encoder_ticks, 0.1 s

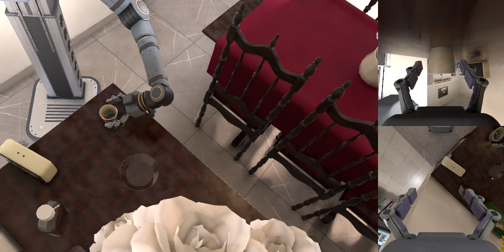R joints 107 -22 10 7 -115 24, 607 21 408, 0 0 -100, 0 100 0, 106. L joints 6 49 72 101 -97 -103, 428 354 36, 0 -81 -59, 100 0 0, 87. Torso joints 823. Camera 965 471 1051, -43 15 -89, 6 99 14
3269,1795,2158,2129,734,2326,106,2114,2606,2872,3202,944,879,87,823

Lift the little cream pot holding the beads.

3261,1795,2171,2126,728,2326,106,2115,2604,2871,3201,944,879,54,823
